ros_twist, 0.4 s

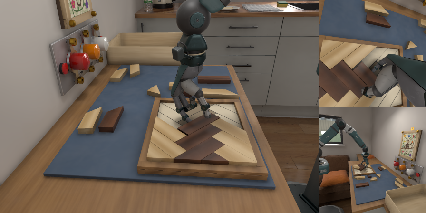R 540 -44 58, -29 53 -80, 36 -71 -61, 35, tips 15 12 125, 15 81 126, 7 44 74. Base. Camera 773 446 382, -24 -85 -48, -96 28 -2

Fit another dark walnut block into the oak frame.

twist: {linear: {x: 0.000, y: -0.001, z: 0.013}, angular: {x: 0.00, y: 0.00, z: 0.01}}
gripper: {position: 0.036}
thumb: {thumb_x: 0.000, thumb_y: 0.000, thumb_z: 0.000}
index: {index_x: 0.000, index_y: 0.000, index_z: 0.000}
middle: {middle_x: 0.000, middle_y: 0.000, middle_z: 0.000}
cmd_vel: {linear: {x: 0.000, y: 0.000}, angular: {z: 0.000}}
